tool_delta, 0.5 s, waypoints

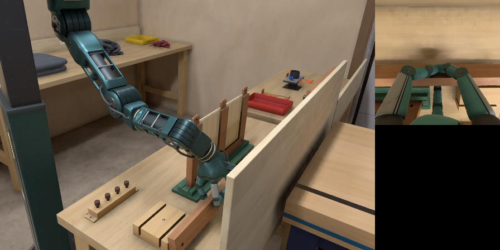R 103 579 709, 16 98 -11, -89 10 -44, 11, tips 0 -6 146, 4 3 151, -26 15 153. Base. Camera 1422, 1 43 90, 100 -3 0

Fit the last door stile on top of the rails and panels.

R522488375500500500510t500516489i469482470m540477473 B500500500
